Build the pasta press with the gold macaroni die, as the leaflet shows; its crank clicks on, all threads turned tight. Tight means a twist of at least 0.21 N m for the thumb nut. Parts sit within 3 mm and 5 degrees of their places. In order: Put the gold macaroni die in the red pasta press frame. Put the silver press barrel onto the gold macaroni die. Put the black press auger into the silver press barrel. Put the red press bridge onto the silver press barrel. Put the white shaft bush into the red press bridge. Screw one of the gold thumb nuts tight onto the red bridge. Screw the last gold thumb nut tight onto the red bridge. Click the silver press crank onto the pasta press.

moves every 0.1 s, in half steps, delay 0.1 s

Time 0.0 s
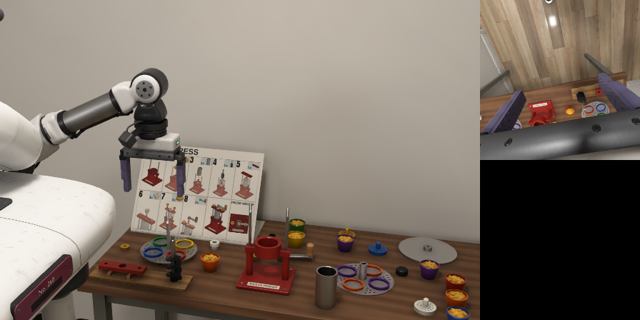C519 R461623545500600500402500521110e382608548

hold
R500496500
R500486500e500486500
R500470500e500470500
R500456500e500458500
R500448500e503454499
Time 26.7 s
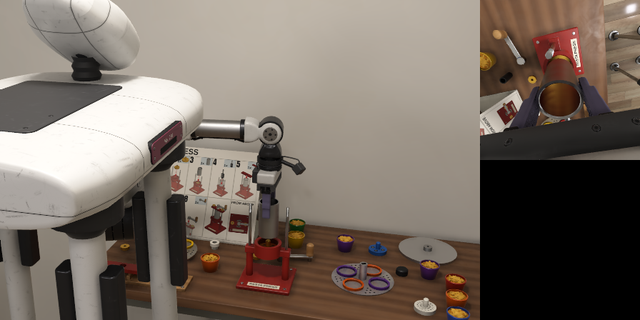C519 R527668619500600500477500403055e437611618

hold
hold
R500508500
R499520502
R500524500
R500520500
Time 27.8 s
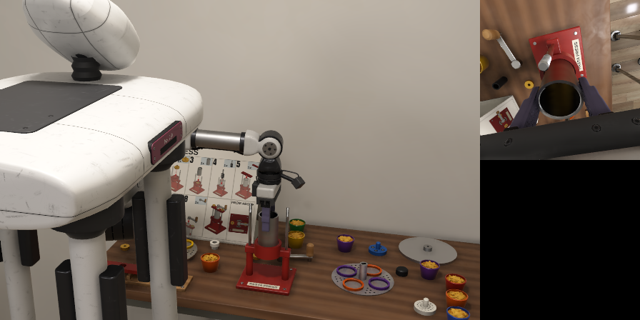C519 R527677619500600500477500403055e437615619

R500502500500500500514
hold
hold
hold
hold
hold
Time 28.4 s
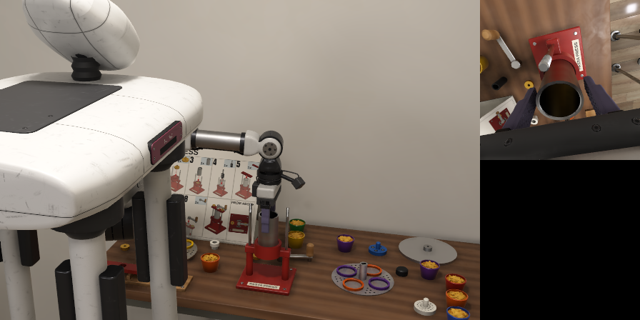C519 R527677619500600500477500403069e437615619

R500488500
R500470500
R500444500500500500464
R498422499
R483418499
R460432497
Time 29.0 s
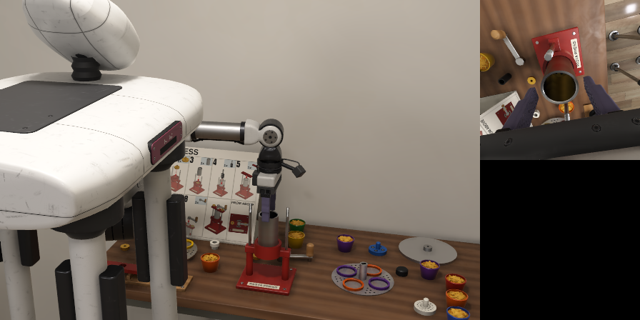C519 R527667618500600500477500403069e437610618

R429454493
R397476490
R380494489
R374502488
R372508487
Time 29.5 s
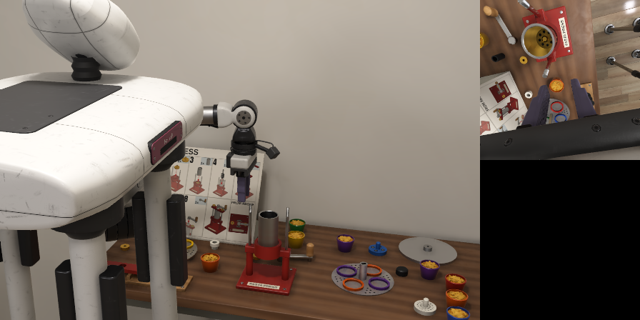C519 R507656617500600500477500403033e417605613

R372516487e377528446
R375528486
R380540489
R395554491
R418570492
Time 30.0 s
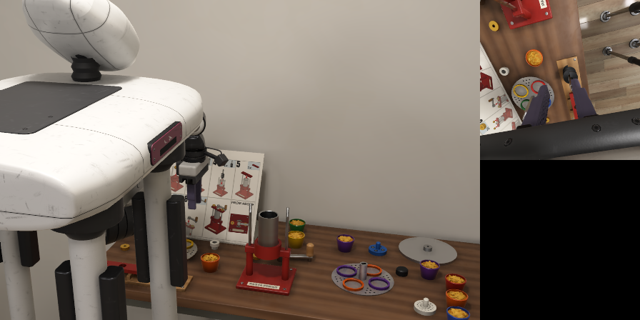C519 R474661613500600500477501403033e385612598

R448570494
R476556496
R494534499
R500514500
hold
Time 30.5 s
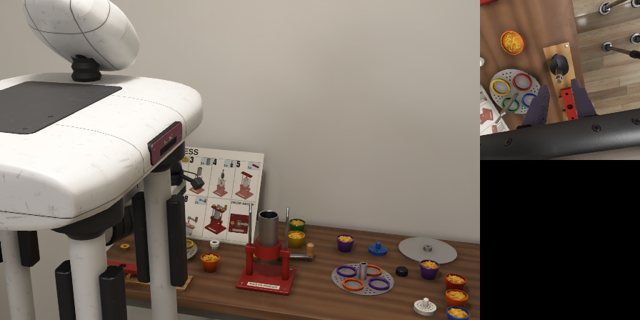C519 R461676612500600500477500403033e374621589

R500500500
hold
R500510500
R500526500
R500542500
R501550503
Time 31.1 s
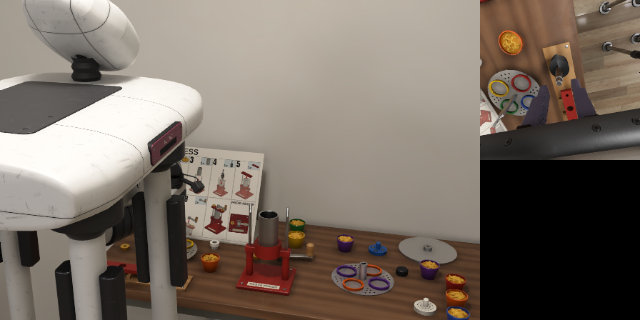C519 R461679612500600500477500403033e374622589

R500548500
R500542500
R500530500501500498466
R500514500
R500504500
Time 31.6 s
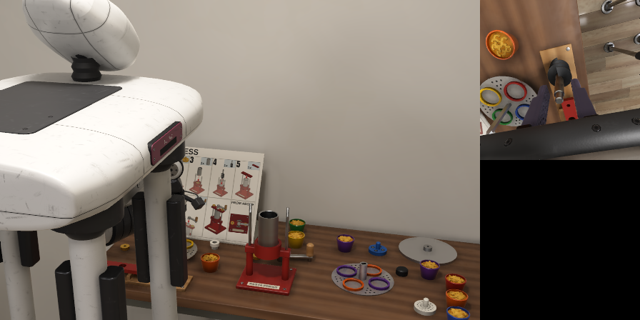C519 R461691612500600500477500403033e374627590

hold
hold
hold
hold
hold
R500480500
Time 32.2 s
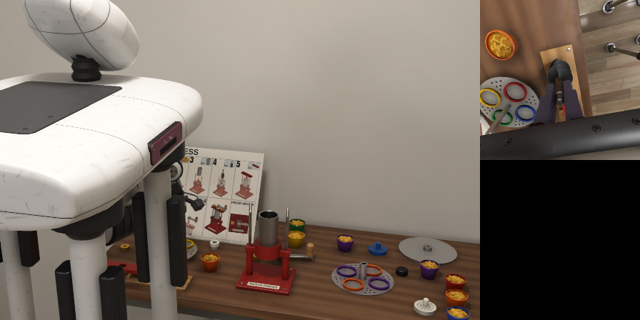C519 R461691612500600500477500403013e374628590

R500454500
R502422501e503464499
R504396502e506452501
R510380502e515446506
R519374502
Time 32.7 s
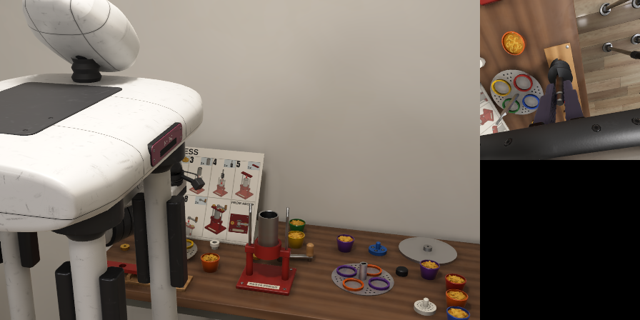C519 R462673612501600500477500403013e374621589

R531376503
R546378505
R562388508
R579400509
R596418510
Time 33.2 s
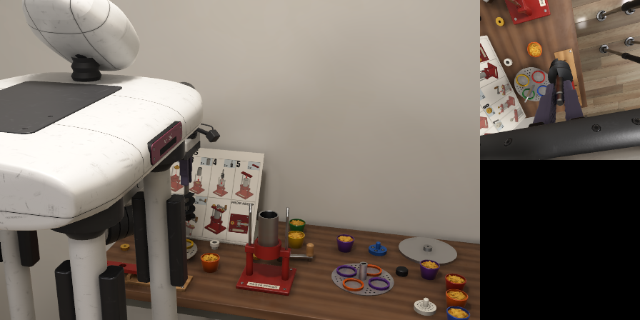C519 R474642614501600500477500403013e385604595

R611436510
R621456512
R626470512
R628486513
R628500513
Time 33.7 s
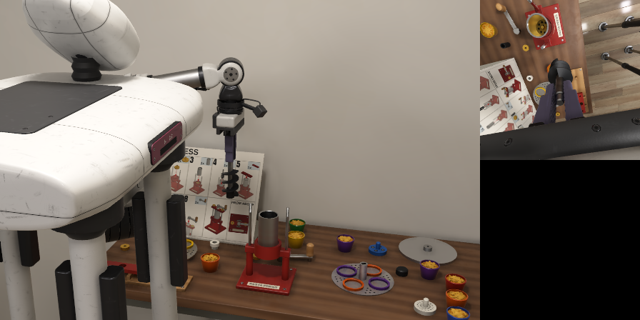C519 R504628616500600500477500403013e413590606

R611524512
R587544510
R551550507
R522544505
R504526502
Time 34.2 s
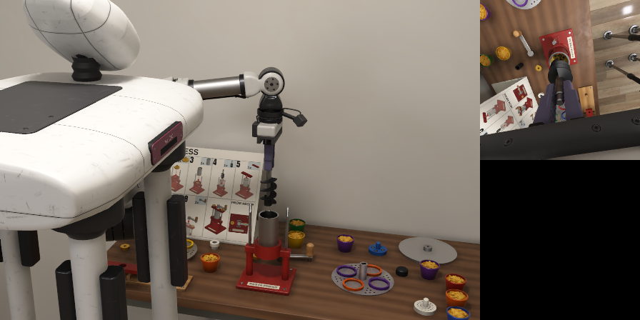C519 R527636618501600500477500403013e438591611

hold
hold
hold
R500512500
R500524500
R500526500
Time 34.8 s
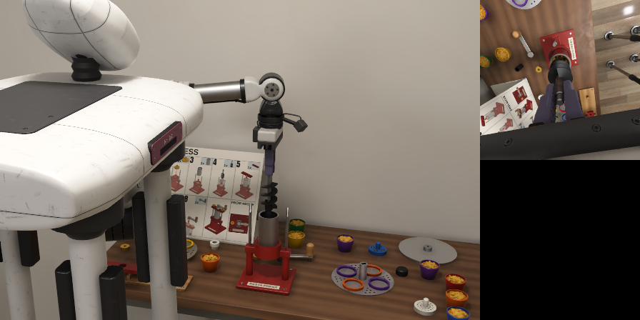C519 R527639619501600500477500403013e438593612

R500520500
R500522500
R500528500
R500534500
R500536500
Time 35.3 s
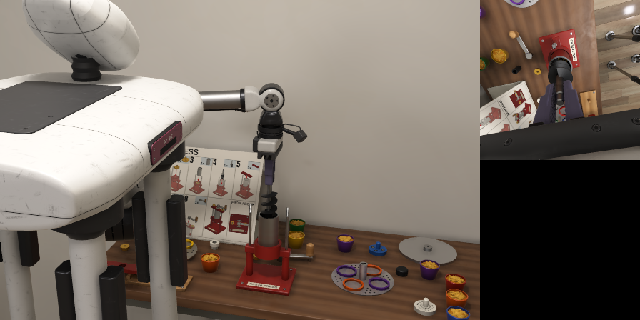C519 R527646619501600500477500403013e437596613

R500544500
R501554498
R501554498
R500544500
R500534500
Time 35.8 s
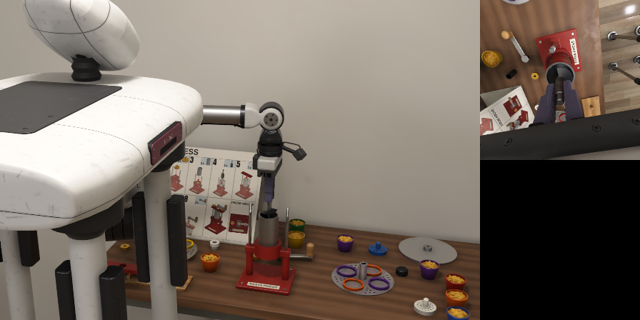C519 R527659619501600500477500403013e437601615

R498530499
R500526500
R500524500
R500514500
hold
